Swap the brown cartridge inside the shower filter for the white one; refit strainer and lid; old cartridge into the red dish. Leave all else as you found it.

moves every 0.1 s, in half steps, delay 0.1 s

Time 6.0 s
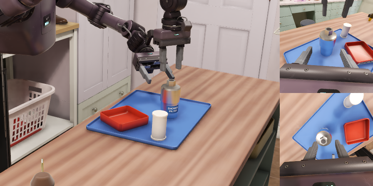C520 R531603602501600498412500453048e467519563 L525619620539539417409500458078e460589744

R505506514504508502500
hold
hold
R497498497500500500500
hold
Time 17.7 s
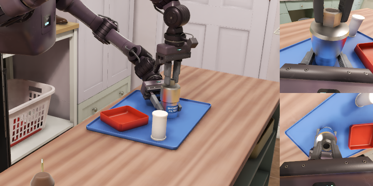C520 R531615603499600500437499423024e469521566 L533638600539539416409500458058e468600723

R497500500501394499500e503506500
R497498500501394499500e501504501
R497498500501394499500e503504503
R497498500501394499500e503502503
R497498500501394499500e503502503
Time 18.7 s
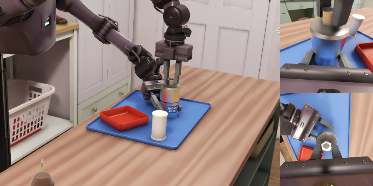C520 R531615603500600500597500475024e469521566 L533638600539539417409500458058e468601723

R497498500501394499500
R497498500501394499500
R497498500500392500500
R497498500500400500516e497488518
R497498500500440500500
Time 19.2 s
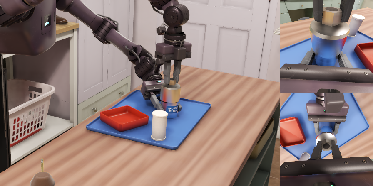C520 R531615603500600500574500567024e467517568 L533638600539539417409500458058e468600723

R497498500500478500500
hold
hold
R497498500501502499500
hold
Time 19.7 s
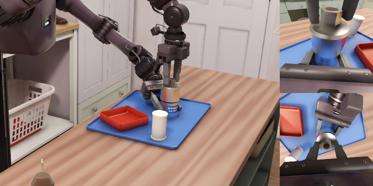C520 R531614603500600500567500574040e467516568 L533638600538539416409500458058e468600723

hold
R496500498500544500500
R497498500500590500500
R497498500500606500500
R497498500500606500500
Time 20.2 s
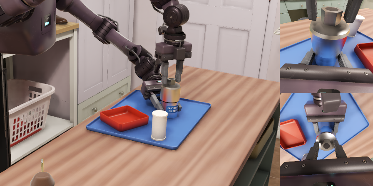C520 R531614603500600500595500530040e469520566 L533638600538539416409500458058e468600723

R496500498500606500500
R497500500499606499500
R497498500499606499500
R497498500500606500500
R497498500500606500500e505512503
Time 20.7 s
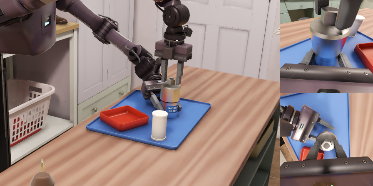C520 R531614603500600500576500435040e471527562 L533638600538539416409500458058e468600723

R496500501500606500500e501496510
R496498501500606500500e502500509
R497498500500606500500e502504506
R497498500499606499500e502502506
R497498500499608499500e502504506
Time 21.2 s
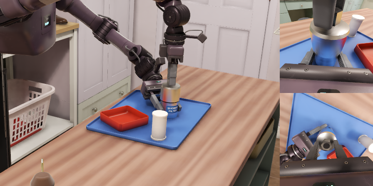C520 R531615603500600500486500401040e471526562 L533638600538539416409500458058e468600723

R497498500500608500500e502502506
R496498498500606500500e502502506
R497498500500606500500e502504506
R497498500500606500500e504504507
R497498500499606499500e505506506
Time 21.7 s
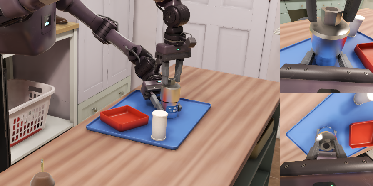C520 R531614603500600500409500459040e471526562 L533638600538539416409500458058e468601723

R497498500499606499500e504504507
R496500498500608500500e502504506
R497498500500606500500e502504506
R497498500500606500500e504504507
R496500501500606500500e504506504
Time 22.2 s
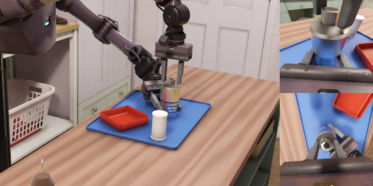C520 R532614603500600500416500555040e471526562 L533638600538539416409500458058e468600723

R496500501500606500500e502504506
R497498500500600500500
R497498500500562500500
R496500498500522500500
hold
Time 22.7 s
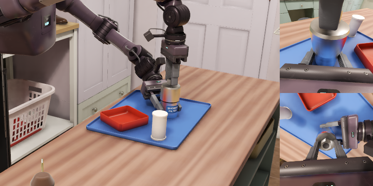C520 R531615603500600500470500595040e471528562 L533638600538539416409500458058e468601723

R497498500500500500460
Re501496507
hold
hold
hold
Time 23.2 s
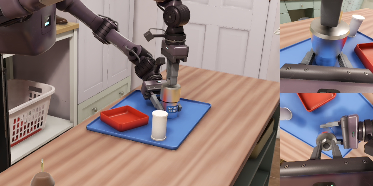C520 R532615603500600500470500595025e471528562 L533638600539539416409500458058e468601723

hold
R496498501500496500500
R496494501500484500500
R497490500500466500500
R497490500500436500500e495482512
R497492500501410499500e495476515
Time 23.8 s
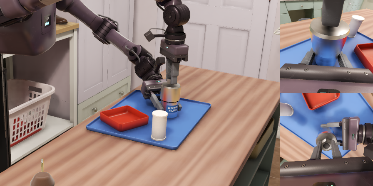C520 R532614603500600500452500588024e471526563 L533637600539539416409500458058e468600723

R497494500500398500500e493476517
R497494500500394500500
R497494500500394500500
R497492500500396500500e498494510
R497492500500396500500e501502504
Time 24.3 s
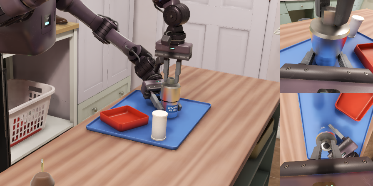C520 R531614603499600500401500510024e469520566 L533637600539538416409500458058e468600723

R497494500501396499500e504506502
R497494500501396499500
R497494500501396499500e501500504
R497492500501394499500e504506502
R497494500501394499500e504506502
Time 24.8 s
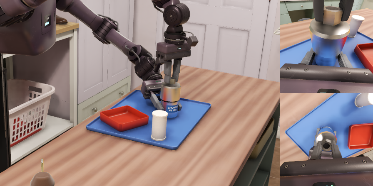C520 R531614603499600500437499423024e469520566 L533637600539539416409500458058e468600723

R497494500501396499500e503502503
R497494500501402499500e503504503
R497492500501438499500
hold
hold
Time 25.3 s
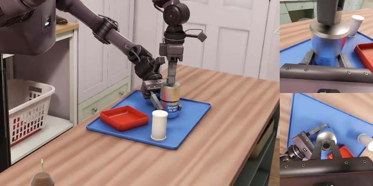C520 R531614603499600499508499400024e469520566 L533637600539539416409500458058e468600723

hold
R499494501501464499500e503502503
R499494501501430499500e503502503
R497494500501418499500e503502503
R497494500501418499500e501502501
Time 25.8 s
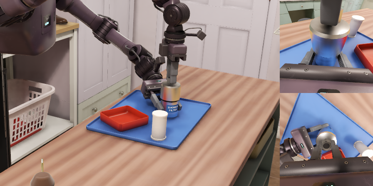C520 R531614603500600499541499409024e469520566 L533637600539539416409500458058e468600723

R497494500501418499500e503502503
R497494500503424500500e503502503
R497494500501452499500
R497492500501482499500
hold
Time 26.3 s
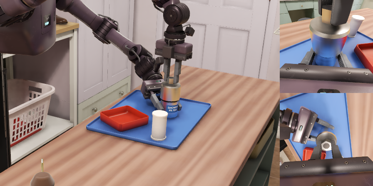C520 R531614603500600499585500448024e469519566 L533637600539539416409500458058e468600723

hold
R499494501501466499500e504510499
R499494501503430500500
R497494500503418500500e503502503
R496492501501418499500e503502500
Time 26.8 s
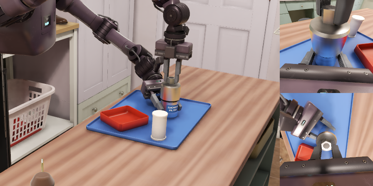C520 R532614603500600499598500479024e469520566 L533637600539539417409500458058e468600723

R496494501501418499500e503506500
R497494500503424500500
R497494500501452501500
hold
hold
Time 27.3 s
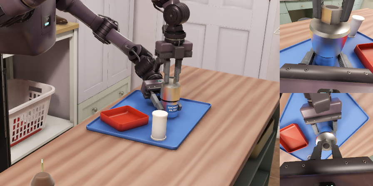C520 R531613603500600499592501538024e468519567 L533637600539539416409500458058e468601723

hold
R497498500500500500500
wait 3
R496496498500500500516
hold
hold
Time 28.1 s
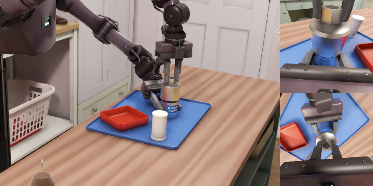C520 R531614603500600499592501539024e468519567 L533638600539539416409500458058e468601723

hold
hold
hold
R497500500500502500500
R497498500501534499500
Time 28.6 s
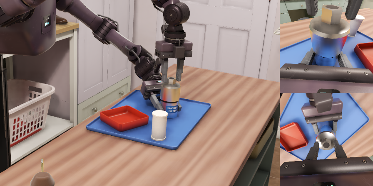C520 R531613603500600499592501538040e468519567 L533638600539539416409500458058e468601723

R497496500501576499500
R497498500501600499500
R497498500500604500500
R496500498500604500500
R497500500500604500500e507516499
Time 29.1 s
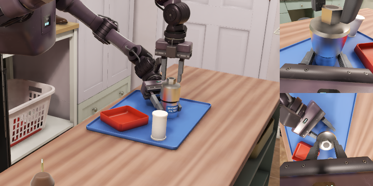C520 R531613603500600500589500454040e470525563 L533638600539539416409500458058e468601723

R497500500500602500500e504508504
R496500501499602499500e504504507
R496500501499604499500e504504507
R497498500500604500500e504504507
R497500500500604500500e504504507
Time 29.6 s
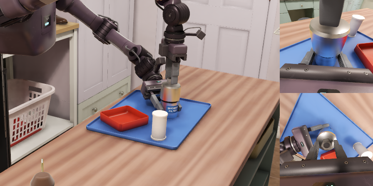C520 R531613603500600500512500401040e471526563 L533638600539539416409500458058e468601723

R497500500500604500500e504506504
R497500500500604500500e504506504
R496500498500604500500e504508504
R496500498499604499500e502504506
R497500500499600499500e502504506
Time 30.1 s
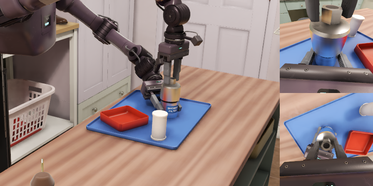C520 R531614603500600500424500435040e471526562 L533638600539539416409500458058e468601723

R497498500500568500500
R497498500500528500500
hold
R497498500500500500460
hold
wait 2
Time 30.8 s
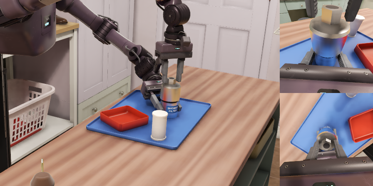C520 R532614603500600500408500462040e471527562 L533638600538539416409500458058e468601723

hold
hold
R496500501500498500500
R496496501500486500500
R496492501500470500500
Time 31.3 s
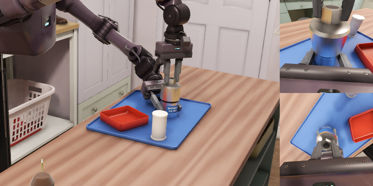C520 R532614603500600500408500460024e471526562 L533638600539539416409500458058e468601723

R497490500500442500500e496482514
R497492500500412500500e493476517
R497494500500398500500e495478518
R497494500500398500500
R497496500500430500500
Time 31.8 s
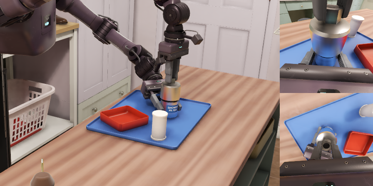C520 R532613603500600500457500410024e469520565 L533638600539539416409500458058e468601723

R496500498500472500500
hold
hold
R497476500
R497452500
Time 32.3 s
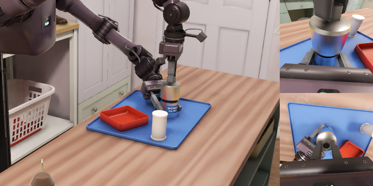C520 R531612603500600500477500403024e468519566 L533638600538539416409500458058e468601723

R497434497500498500500
R497432487500494500500
R500448455500486500500
R501476419500478500500
R501510405501474501500
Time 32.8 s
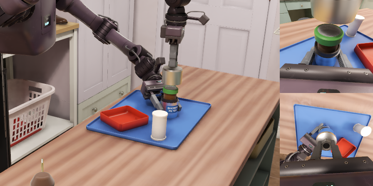C520 R532598597500600500485500401024e463512563 L533638600538539416409500458058e468601723

R501538414500472500500e503530455
R501568443500474500500e517552458
R499590472500478500500e526564469
R498592491499480499500e525558483
R496580498499482499500e522552491
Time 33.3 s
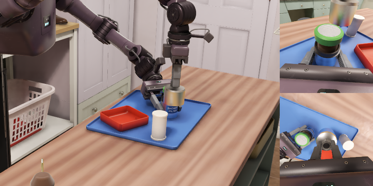C520 R533614580499600500509500400024e466524552 L533638600538539416409500458058e468601723

R497560503500486500500e519546497
R496544501500492500500e516538500
R496532501
R497522500
R497510500
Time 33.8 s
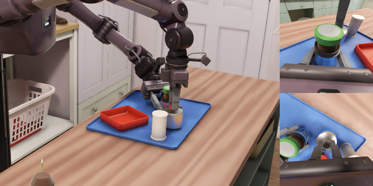C520 R533629580500600500518500402024e469532551 L533638600538539416409500458058e468601723

hold
R497502503500498500500
hold
R497500503500500500500
hold
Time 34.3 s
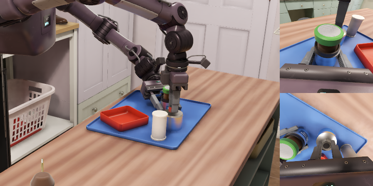C520 R533629580500600500518500402024e469532551 L533638600538539416409500458058e468601723

R497498500
hold
hold
hold
R499498501500500500519
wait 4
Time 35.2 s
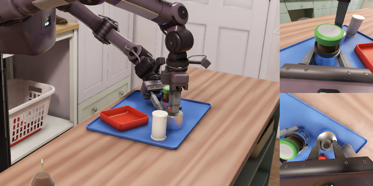C520 R533629581500600500518500402043e469532551 L533638600538539416409500458058e468601723

hold
R496498501499500499530
R497482500500500494500
R499462501502502490500
R499436508503504482500
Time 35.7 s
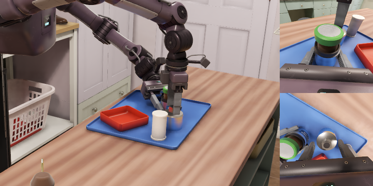C520 R533627580502600500518500402073e467530548 L533638600538539416409500458058e468601723

R500418518503506476500
R497426542503508470500
R494450569503508468500
R492480585505506469500
R492504587505506472500e513502518
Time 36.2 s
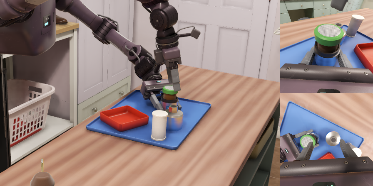C520 R533610592528596502512499401073e460524542 L532638600538539416409500458058e468601723

R493528565503504479500
R497544532502502485500
R498544510502502490500
R497534500
R496518498
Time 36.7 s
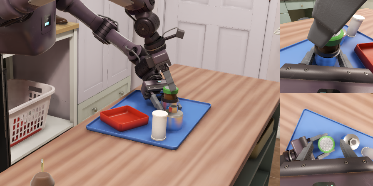C520 R532619603542590503508500400073e464528544 L533638600538539416409500458058e468601723

hold
hold
R496498501500500500474
hold
hold
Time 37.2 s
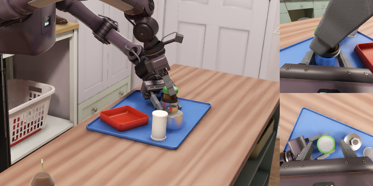C520 R532621603542591503508500400073e464528544 L533638600538539416409500458058e468601723

hold
R499498501
hold
hold
R497498500
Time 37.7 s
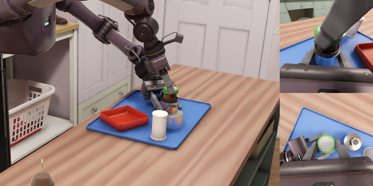C520 R532621603542591503508500400051e464528544 L533638600538539416409500458058e468601723

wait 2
R497474500500498500500
R492452499500492500500
R468446497500482500500
R439452495500472500500
R416480499500468500500e455486455
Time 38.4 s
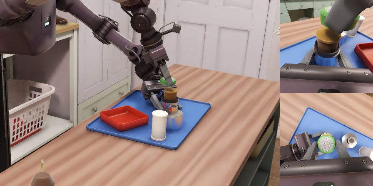C520 R525611603542590509521500402051e457524538 L533638600538539416409500458058e468601723

R403512508500470500500
R409528536500470500500
R421534559500470503500
R441554563500470503500
R460576551500468500500e536532519
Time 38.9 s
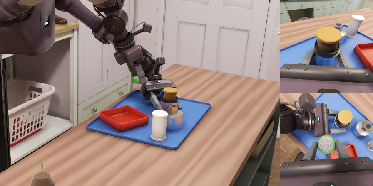C520 R504619613537591520548500412051e455526534 L533638600539539416409500458058e468601723

R476586530500472500500
R488582513501478499500
R494566502501484499500
R496548501500488500500
R497532500
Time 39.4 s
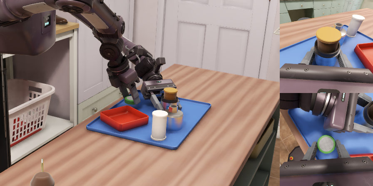C520 R501639617532591527564500423051e461537536 L533638600538539416409500458058e468600723

R499522501
R497512500
hold
hold
R499500501500500500519
hold
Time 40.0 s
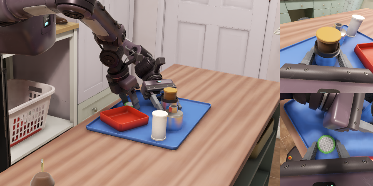C520 R500642617532591527565500424051e462539536 L533638600538539416409500458058e468600723

hold
hold
hold
hold
R497486500500502500500
R499466499500508500500e496478504
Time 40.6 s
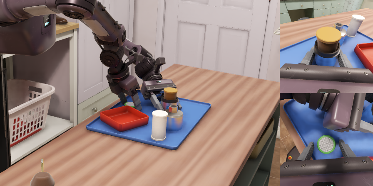C520 R500642617532591527565500424070e462538536 L533638600538539416409500458058e468601723

R500442497500514500500
R499420499500520500500
R505410490500524500500
R517410477500528500500
R534428460499530501500e475464493
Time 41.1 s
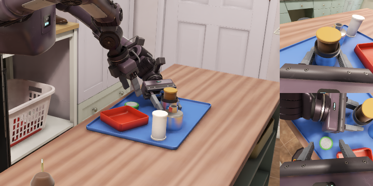C520 R502623615536591522551500414070e456527535 L533638600538539416409500458058e468601723

R550458442499530501500e481480490
R569480442500530500500
R582490457500530500500
R589496480497528500500
R591500503497526500500
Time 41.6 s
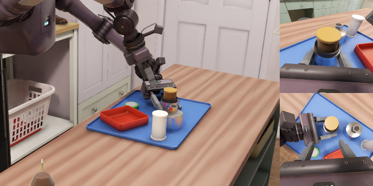C520 R520615602540591511524501403070e457525537 L533638599539539416409500458058e468600723

R569516511499522499500
R535536509501516499500e533518537
R510542502501510499500
R499534499499504499500
R497522500
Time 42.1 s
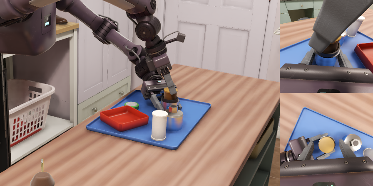C520 R533622603541591504508500400070e465529545 L533638600538539416409500458058e468601723

hold
hold
hold
R496498498500500500470
hold
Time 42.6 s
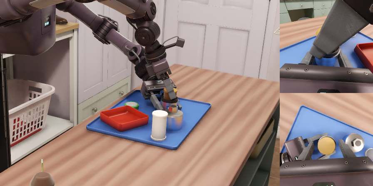C520 R533624603541591503509500400070e465530545 L533638600538539416409500458058e468601723

R497498500
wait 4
R497498500500500500494
hold
hold
R499478501
